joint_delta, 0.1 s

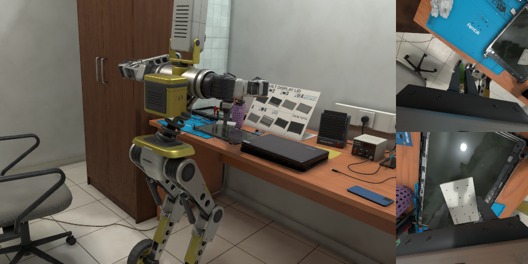R joints 84 1 -95 71 -94 82 133, 463 61 825, 0 3 -100, -89 -45 -2, 64. L joints 70 82 -53 129 -81 105 -114, 311 326 964, 0 0 -100, 33 -94 0, 10. Torso joints 348. Base. Camera -1034 -1065 1320, 71 64 -29, 68 -74 4

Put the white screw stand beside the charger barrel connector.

R515503510508511514503493 L500500500500500500500490 B500500500
